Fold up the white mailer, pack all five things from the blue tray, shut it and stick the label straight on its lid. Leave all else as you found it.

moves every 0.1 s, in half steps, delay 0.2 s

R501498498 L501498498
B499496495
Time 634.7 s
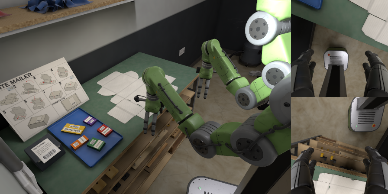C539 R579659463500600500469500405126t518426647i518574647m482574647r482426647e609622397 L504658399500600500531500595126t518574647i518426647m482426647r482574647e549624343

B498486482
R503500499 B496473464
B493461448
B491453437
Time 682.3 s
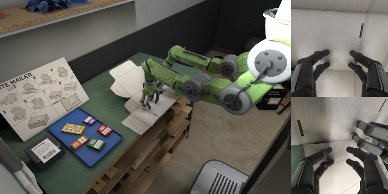C539 R507667486445581481465457417035t519474647i518525647m482526647r482476647e606618457 L501679456500600501440500420050t518533647i518467646m482466646r482533646e550608396

R567452476502480509500r500499500 Lt500501500
R573448470503480510500r500499500 Li500491502r500502501
R552464479502486506500 L506522495t501501500m500501501
R523486490500492503500
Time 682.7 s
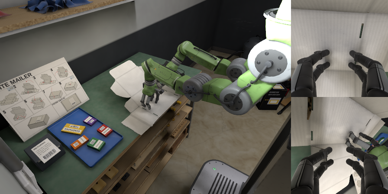C539 R520658482442578476477457413035t519474647i518525647m482526647r482475647e616622453 L501679456500600501440500420050t518533647i518467646m482467646r482533646e550608396

R502498499
hold
hold
Lt500499500
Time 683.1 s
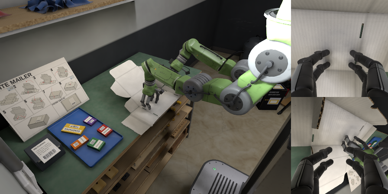C539 R524655480441576474483457412035t519474647i518525647m482526647r482475647e621623450 L501679456500600501440501420050t519533647i518467646m482467647r482533646e550608396

Lm500501500
R497502500 Lt499499500
hold
Lr500502502
hold
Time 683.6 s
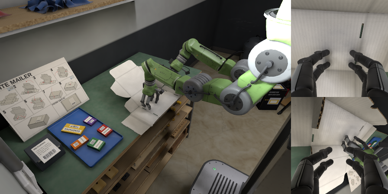C539 R524655480441576474483456412035t519474647i518525647m482526647r482475647e621622450 L501679456500600501440501420050t519533647i518467646m482467647r482533646e550608396

hold
R516492501504510479500t500501500i500499500m500499500r500501500
R530484503510518460500t500507498i500489497m500489497r500511497
R530484507512524453500t500502500i500497500m500498500r500502500e468474501 Le502504499
R524496512513524450500t500506499i500491498m500491498r500509498e458472507 Li500490502r500502501
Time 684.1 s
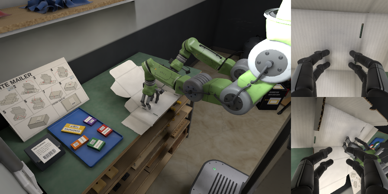C539 R526654480447582478475460412034t519475647i518525647m482525647r482475647e621622450 L501679456499600501440500420049t518533647i518467647m482467647r482533647e550608396

R520500517513526448500t500513495i500482493m500482493r500518493
R520504520513526445500t500499501i500502501m500502501r500498501
R519514518511524449500
R516528515510520457500
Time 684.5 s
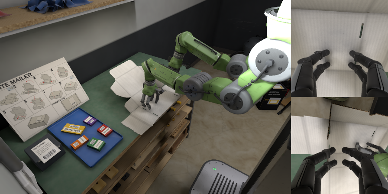C539 R533654483476597492449481416008t519486643i518510642m482510642r482490642e613616451 L501679456499600501440500420050t518533647i518467647m482467647r482533647e550607397

R512556509506512475500i500506501
R504582502503504490500 Lr500503501
R502596499
R500592500
